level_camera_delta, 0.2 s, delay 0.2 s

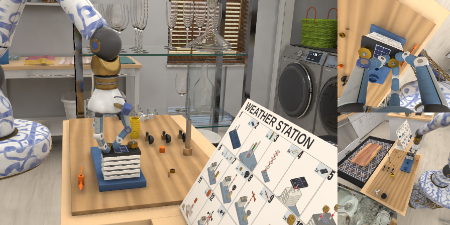R -145 337 896, 0 100 1, -99 0 -15, 20, tips 0 -18 146, 17 2 145, -12 13 145. Base. Camera 1336, 1 27 96, 100 -3 0

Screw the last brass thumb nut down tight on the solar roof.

R499499500500536501484t500513494i477506491m507476490 B500500500
